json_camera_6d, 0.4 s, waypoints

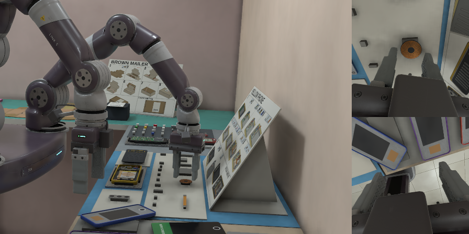R -185 136 1008, -5 98 19, -18 18 -97, 94. L 28 167 1372, -5 98 18, 96 10 -26, 45. Base. Camera 455, 5 -98 -19
{"right": {"position": [-0.185, 0.136, 1.008], "rotation": [0.982, 0.086, -0.168, -0.181, 0.177, -0.967], "gripper": 0.094}, "left": {"position": [0.028, 0.167, 1.372], "rotation": [0.278, -0.162, 0.947, 0.959, 0.100, -0.264], "gripper": 0.045}, "base": [0.000, 0.000, 0.000]}

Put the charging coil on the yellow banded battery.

{"right": {"position": [-0.185, 0.136, 1.008], "rotation": [0.982, 0.085, -0.168, -0.180, 0.177, -0.968], "gripper": 0.094}, "left": {"position": [0.028, 0.181, 1.375], "rotation": [0.279, -0.162, 0.947, 0.959, 0.100, -0.265], "gripper": 0.045}, "base": [0.000, 0.000, 0.000]}
